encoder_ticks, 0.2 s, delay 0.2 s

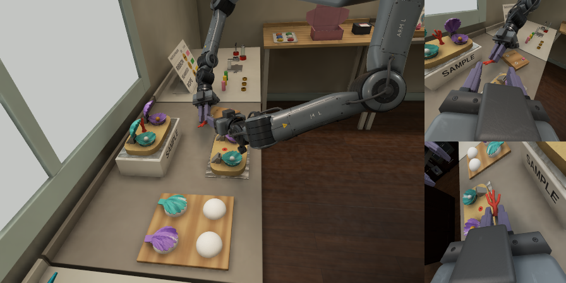R joints 38 48 -91 84 -3 14 65, 450 -135 117, 35 76 -55, 76 -57 -30, 16. L joints 19 23 -35 72 -61 16 1, 440 10 201, 6 -96 -28, -100 -4 -5, 56. Torso joints 698. Base. Camera 716 748 690, -25 -76 -60, -93 37 -8
2478,2595,1015,3001,2018,2204,2782,16,2263,2315,1654,2872,1358,2231,2055,56,698,0,0,2048

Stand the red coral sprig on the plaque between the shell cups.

2494,2558,996,2900,2025,2441,2685,15,2313,2251,1637,2722,1300,2301,2135,56,698,0,0,2048
